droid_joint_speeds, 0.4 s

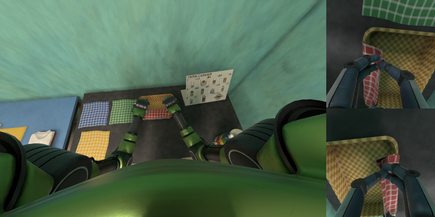R joints -20 -1 95 -16 -56 -155, 503 -91 103, 0 0 -100, -100 0 0, 0, tips 0 8 140, 12 12 144, -12 10 144. L joints -19 -1 95 -15 -56 -157, 503 98 103, -1 0 -100, 100 -1 -1, 0, tips 0 2 143, 12 -11 145, -12 -10 145. Torso joints 778. Base. Camera 94 -7 962, 43 -5 -90, -11 -99 0

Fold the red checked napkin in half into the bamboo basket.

[0.06, 0.19, -0.39, 0.00, 0.21, 0.00, 1.00, 0.000, 0.000, 0.000, 0.000, 0.000, 0.000, 0.000, 0.000, 0.000, 0.05, 0.20, -0.40, 0.00, 0.21, 0.00, 1.00, 0.000, 0.000, 0.000, 0.000, 0.000, 0.000, 0.000, 0.000, 0.000, 0.000, 0.000, 0.000, 0.000]
